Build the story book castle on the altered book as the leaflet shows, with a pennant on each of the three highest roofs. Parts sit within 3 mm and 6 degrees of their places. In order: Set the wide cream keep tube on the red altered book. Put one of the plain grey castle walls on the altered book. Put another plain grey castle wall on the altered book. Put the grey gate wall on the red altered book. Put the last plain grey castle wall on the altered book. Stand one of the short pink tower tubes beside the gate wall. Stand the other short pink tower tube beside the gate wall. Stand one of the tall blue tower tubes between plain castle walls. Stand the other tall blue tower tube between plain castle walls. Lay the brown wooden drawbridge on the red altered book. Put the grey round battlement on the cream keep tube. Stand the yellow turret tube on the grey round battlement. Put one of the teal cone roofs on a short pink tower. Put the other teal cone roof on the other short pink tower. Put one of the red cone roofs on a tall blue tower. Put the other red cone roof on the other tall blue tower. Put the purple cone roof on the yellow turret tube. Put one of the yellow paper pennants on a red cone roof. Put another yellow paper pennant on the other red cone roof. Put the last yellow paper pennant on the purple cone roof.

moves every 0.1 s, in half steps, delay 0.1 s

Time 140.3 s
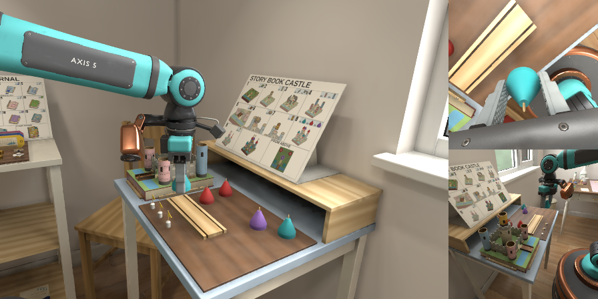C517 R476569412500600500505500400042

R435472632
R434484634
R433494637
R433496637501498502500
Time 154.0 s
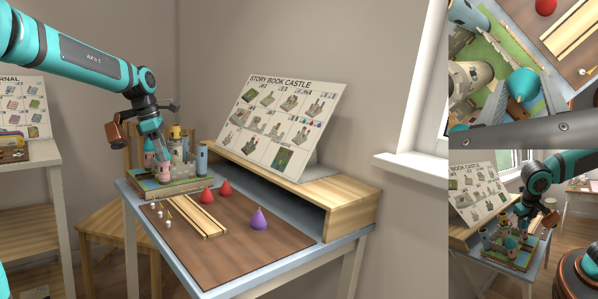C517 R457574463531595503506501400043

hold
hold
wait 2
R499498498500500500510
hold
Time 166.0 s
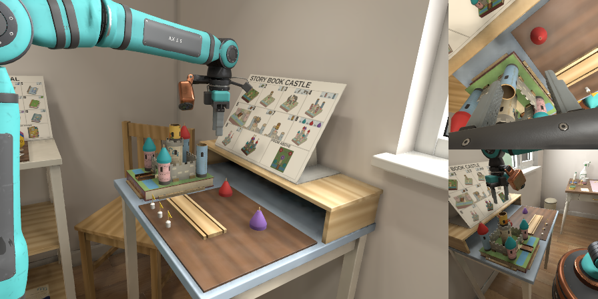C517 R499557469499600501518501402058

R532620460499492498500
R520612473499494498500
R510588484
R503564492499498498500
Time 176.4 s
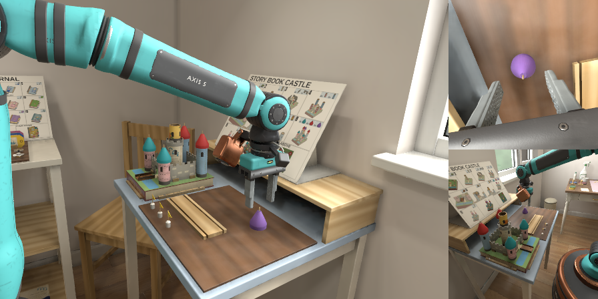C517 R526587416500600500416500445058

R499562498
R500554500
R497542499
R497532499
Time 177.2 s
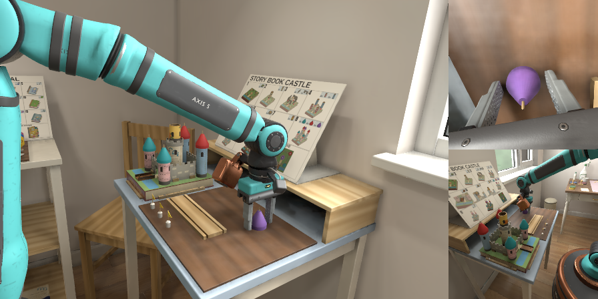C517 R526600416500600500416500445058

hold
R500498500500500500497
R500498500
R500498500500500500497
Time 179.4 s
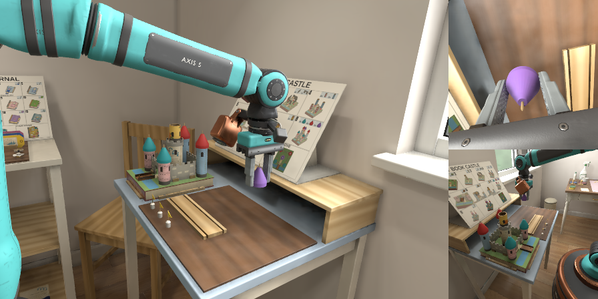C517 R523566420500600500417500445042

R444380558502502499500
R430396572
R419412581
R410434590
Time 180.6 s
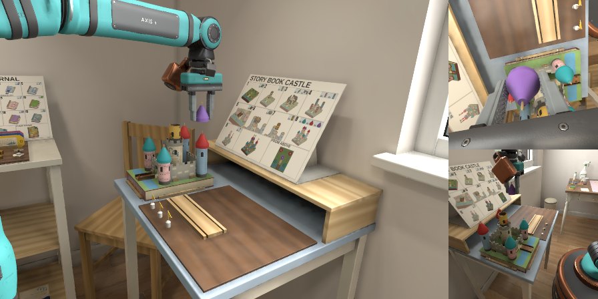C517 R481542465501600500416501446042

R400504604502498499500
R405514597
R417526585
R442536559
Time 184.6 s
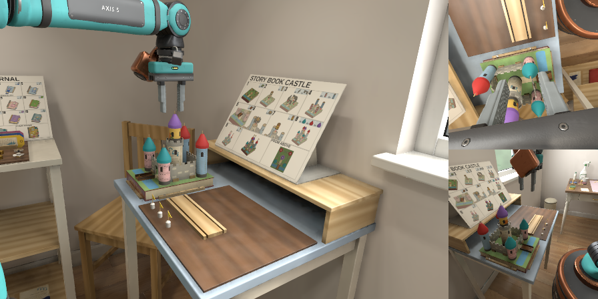C517 R465536447501600501416501446038

R512554370498500501497
R510574384
R509592395498502501497
R507608414
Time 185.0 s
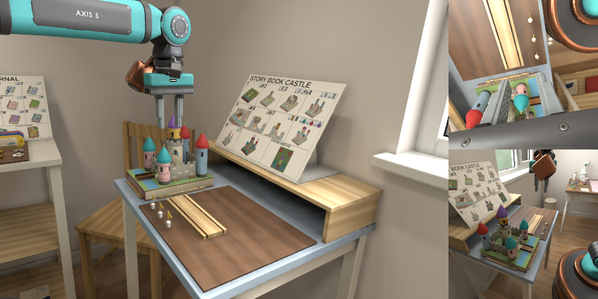C517 R467545426500600501416500446032

R505620429499500498497
R503630447499500498500
R503632461499500498497
R500626473
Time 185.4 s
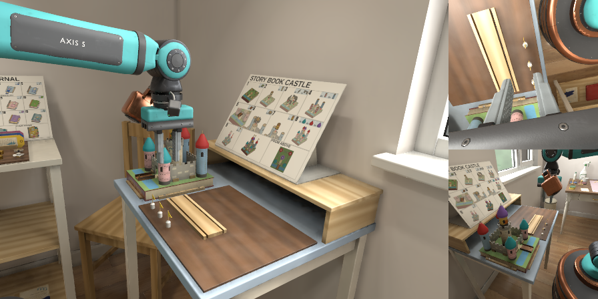C517 R469565415500600501416500446026

R500614482
R497590490
R497564495500500500500
R497534499
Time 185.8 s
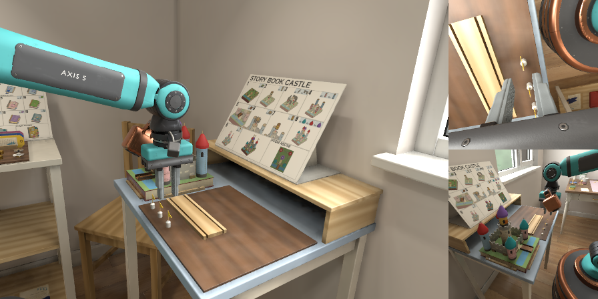C517 R469583412500600500416500446026

hold
hold
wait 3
R500500500
R498500501
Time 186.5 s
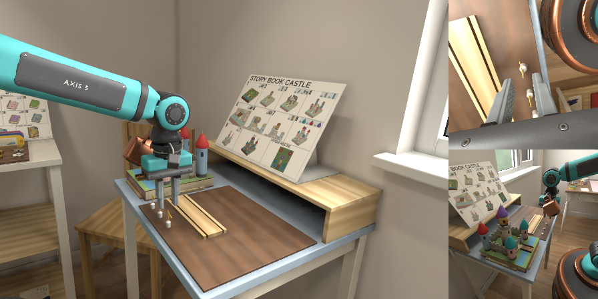C517 R469586412500600500416500446026

hold
hold
hold
R499518498
R499540498500498500500
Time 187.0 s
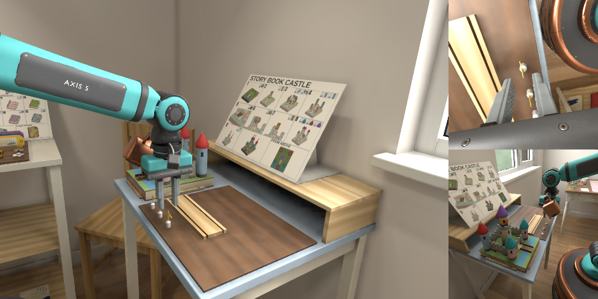C517 R469586412500600500416500446026

R499558498
R497564499
R498554501
R497542499
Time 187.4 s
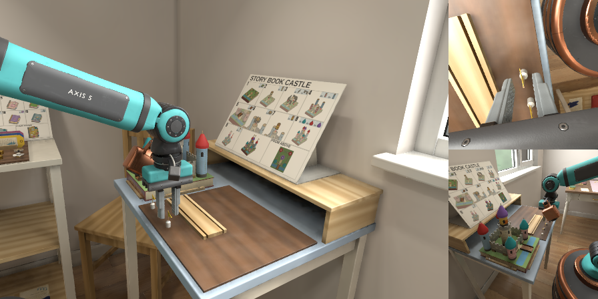C517 R469596412500600500416500445026

R497524499
hold
hold
R500498500500500500497
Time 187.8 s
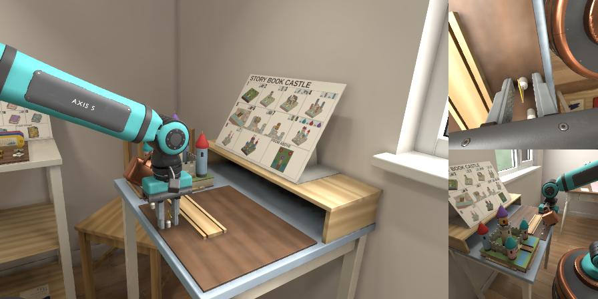C517 R469600412500600500416500445026

hold
R500498500500500500497
hold
R497498499500500500497
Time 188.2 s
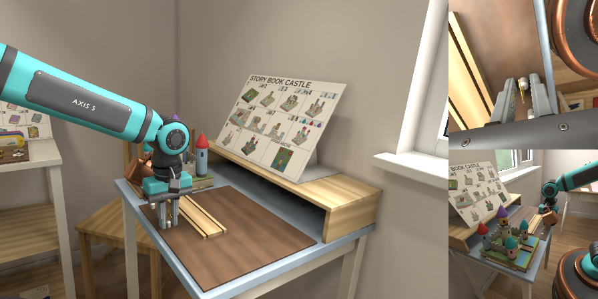C517 R469600412500600500416500445020

hold
R497498499500500500497
hold
R500498500500500500497
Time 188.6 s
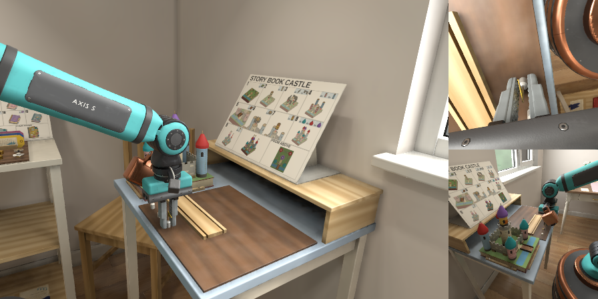C517 R469600412500600500416500445014

hold
R500498500500500500497
R497498499
hold
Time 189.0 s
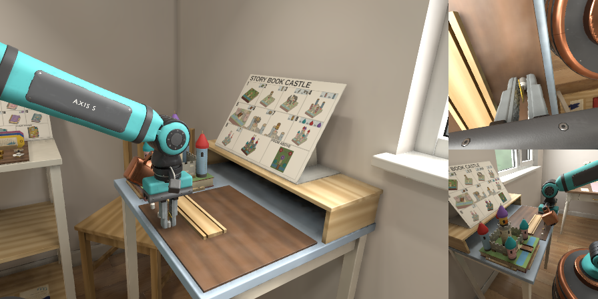C517 R469600412500600500416500445011

hold
R497478499
R500454500
R498416501
R499390503
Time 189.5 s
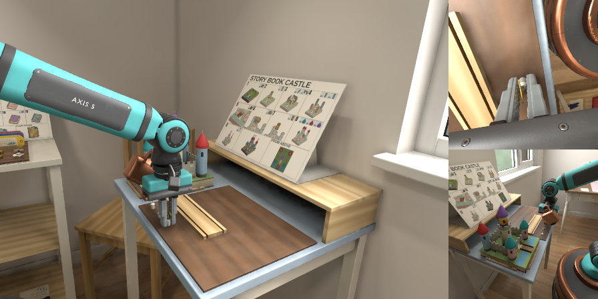C517 R469596412500600500416500445011

R499370507
R499362512
R499360521
R496360529
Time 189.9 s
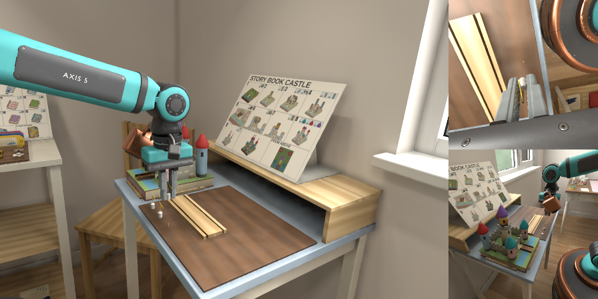C517 R469576413500600500416500445011

R497364539
R496368551
R497376566
R496384580
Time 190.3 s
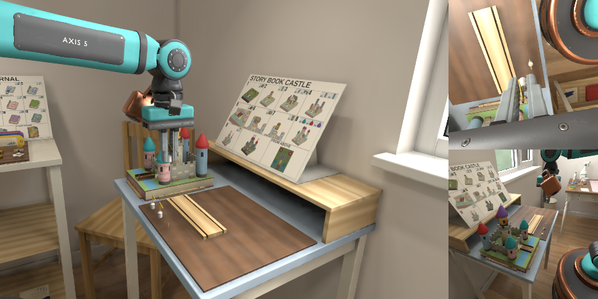C517 R469553420500600500416500445011

R495400596500498500500
R495414609
R493436623
R493454632
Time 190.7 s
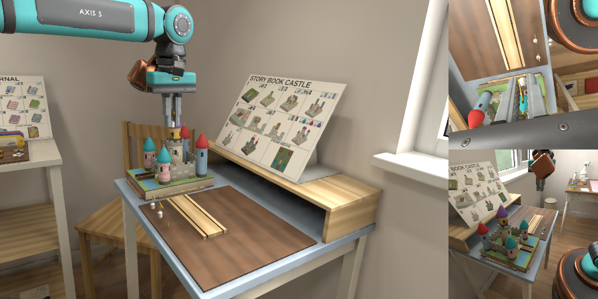C517 R468537435500600500417500445011

R494472639
R493486641
R493494641
R493500641
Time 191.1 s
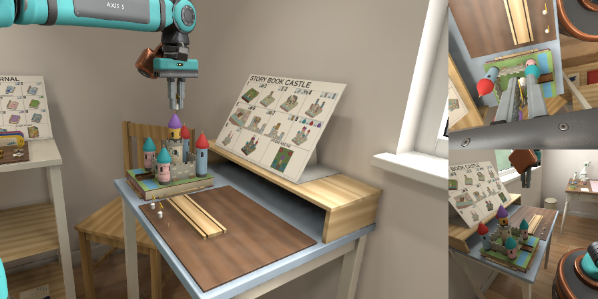C517 R468532458500600499417500445011

R493500641
R494502643
R493504641
R492510639
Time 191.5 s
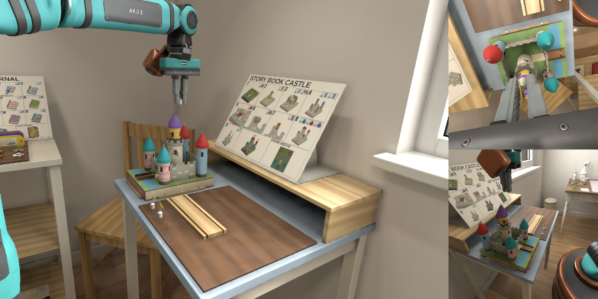C517 R467532481500600499417500445011

R493530632
R494550621
R496574593503498501500
R497584562
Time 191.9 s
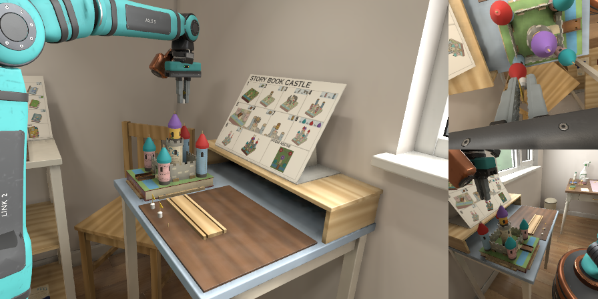C517 R466538503500600499417499445011

R497578530
R497560512
R497534504
hold
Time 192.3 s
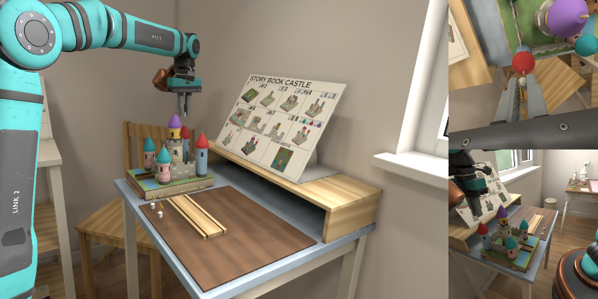C517 R466551509499600500417500444011

hold
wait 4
R500496496
hold
hold
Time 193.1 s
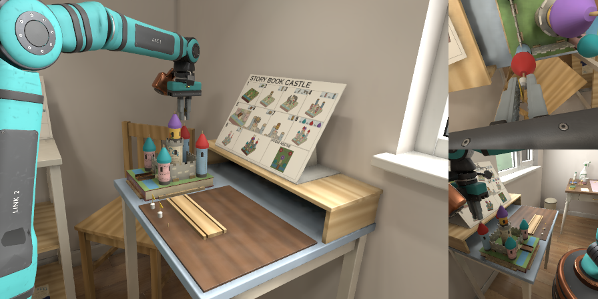C517 R466552509499600500417500444011

hold
hold
R498500496
R496504495
R496508495
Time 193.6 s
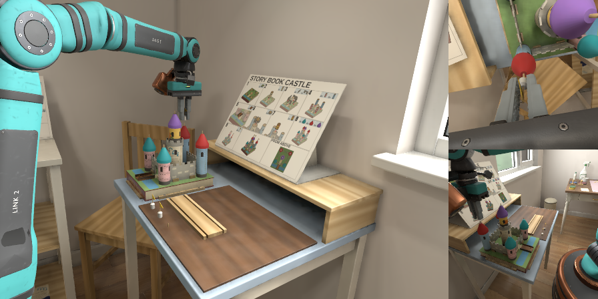C517 R466552509499600500417500444011

R496512497
R499516498
R499518498
R499516498
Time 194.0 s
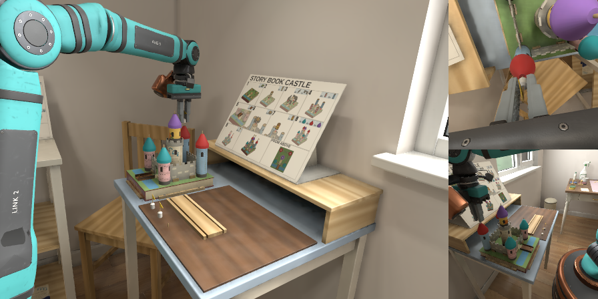C517 R466555509499600500417500444011

R499514498
R498510496
hold
hold
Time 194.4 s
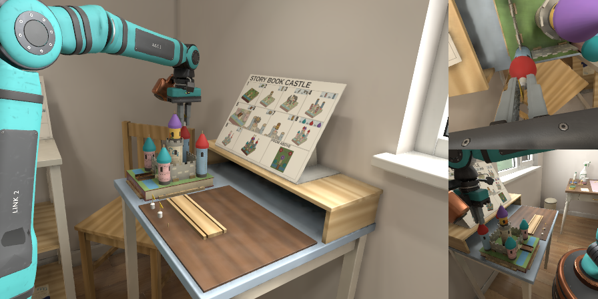C517 R466557509499600500417500444011

hold
hold
R499498498
R499498498500500500510
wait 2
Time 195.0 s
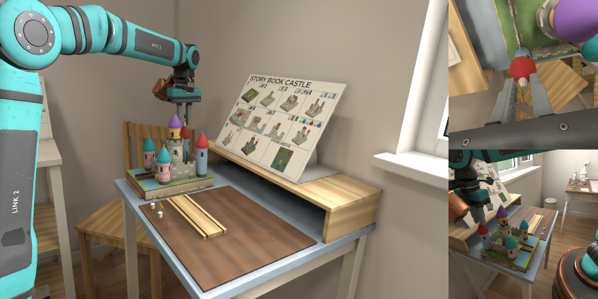C517 R466557509499600500417500444021

hold
R499492498
R499474498
R498450496
R498412492
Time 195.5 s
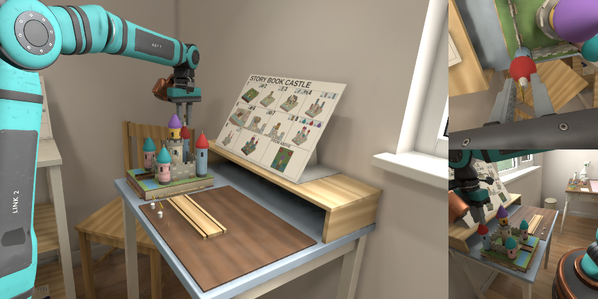C517 R466555509499600500417500444021

R498386483
R497382453
R496398418
R492432384
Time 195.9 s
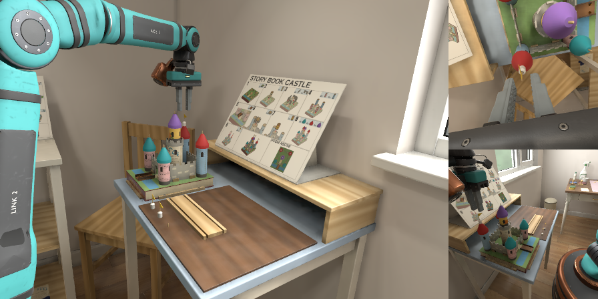C517 R466539505499600501417500444021

R491460362500500500505
R491484353
R492494351
R492498351
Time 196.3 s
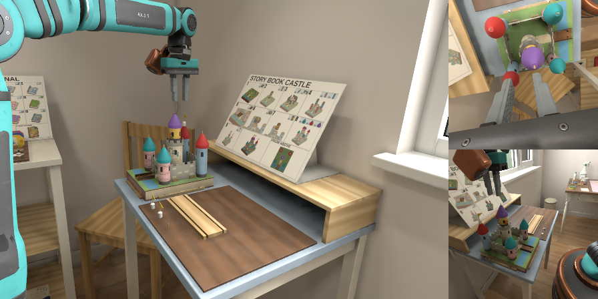C517 R465532484499600501417500444026

R492500351
R490508351
R493518352
R491536358497502499500
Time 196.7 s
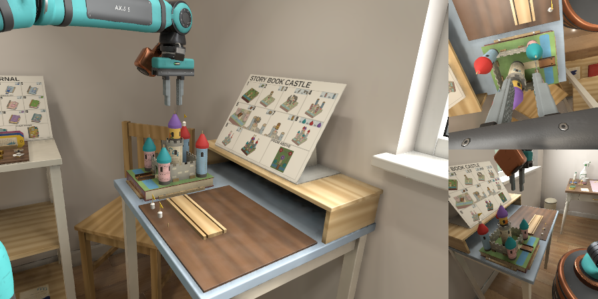C517 R463533459499600501417500444026

R492554364
R492576377
R494594392499500498500
R495612411
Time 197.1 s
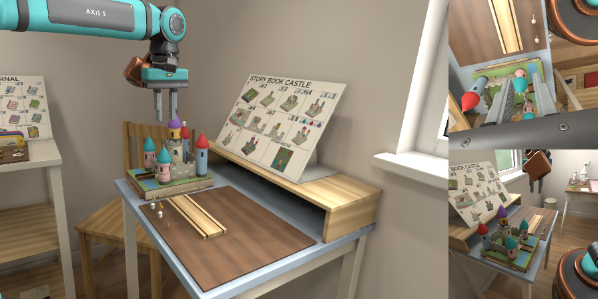C517 R462542438499600500417500444026

R496624428
R496634446
R496636460
R496632473
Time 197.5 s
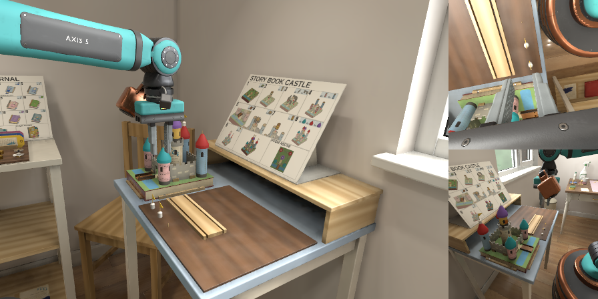C517 R462563426500600500417500444026

R497622484
R497596490
R497568495
R498536496
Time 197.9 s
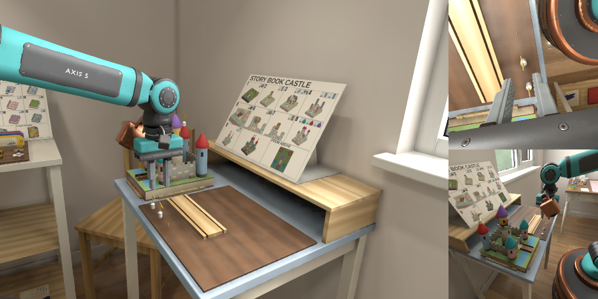C517 R461583423500600500417500444026

R497516499
hold
hold
hold
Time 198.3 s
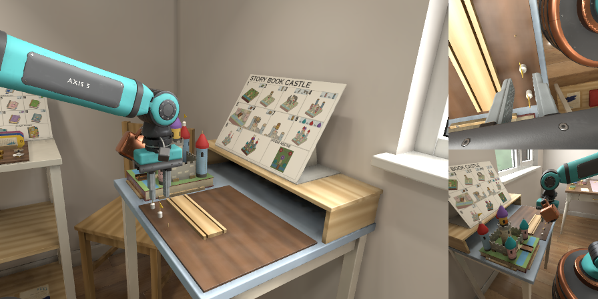C517 R461586423500600500417500444026

hold
hold
R498498501
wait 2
R498518501
R499540503500502500500
R499560503
R498564501
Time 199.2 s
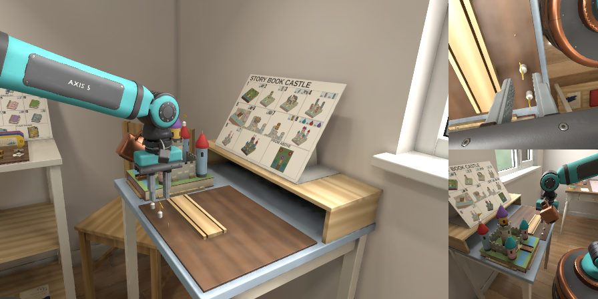C517 R461590424500600500417500445026

R497556499
R497542499
R499524498
R499510498
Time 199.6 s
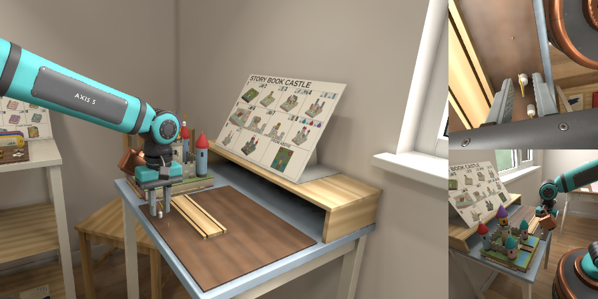C517 R461599424500600500416500445026

hold
R497498499500500500497
hold
R497498499500500500497
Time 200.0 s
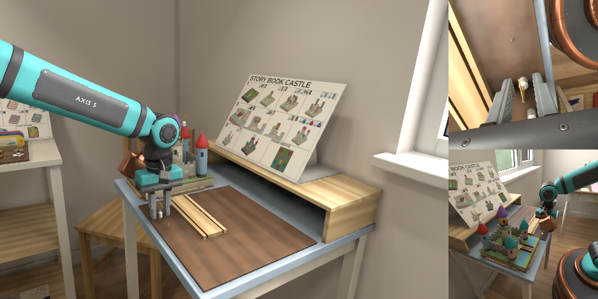C517 R461600424500600500416500445023

hold
R499498498500500500497
hold
R500498500500500500497
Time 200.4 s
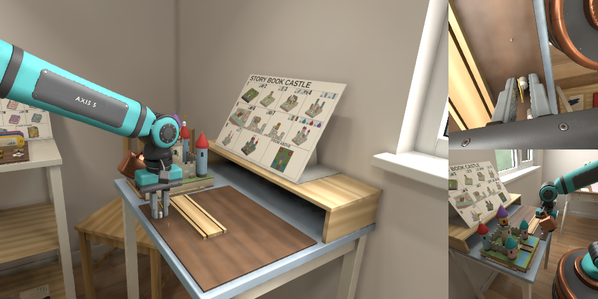C517 R461600423500600500416500445017

hold
R498498501500500500497
hold
R499498498500500500497
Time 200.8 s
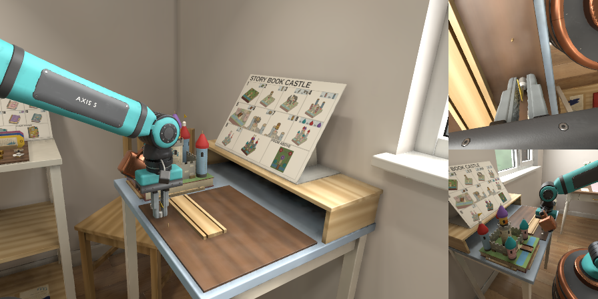C517 R461600424500600500416500445012

hold
hold
hold
R498478501
R498452501
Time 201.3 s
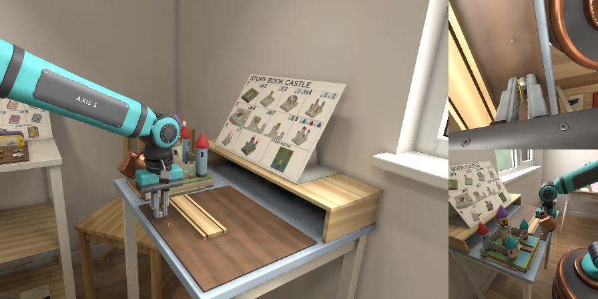C517 R461600423500600500416500445011

R499412503
R501382506
R504364513
R509356522
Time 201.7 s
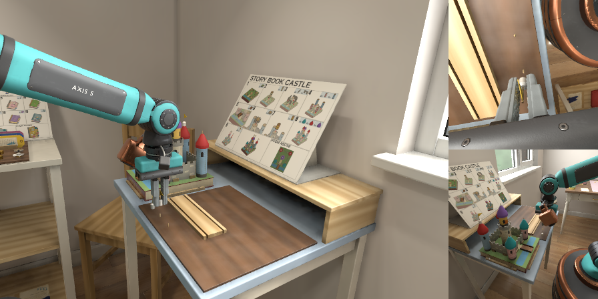C517 R462586424500600500416500445011

R513358536
R520364550
R524374568
R532386584
